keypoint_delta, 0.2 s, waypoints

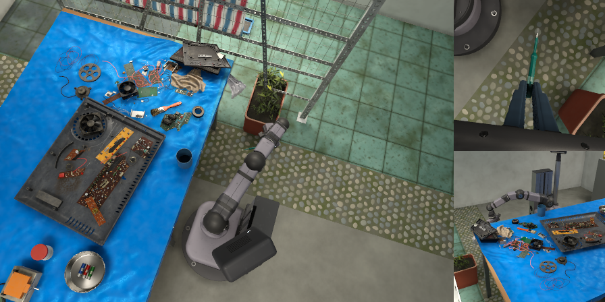R 310 1704 654, -23 97 -5, -21 0 98, 11. Camera 2151, 7 94 34, 100 -7 0

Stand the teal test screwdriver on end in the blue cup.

R500495500499500504501500496
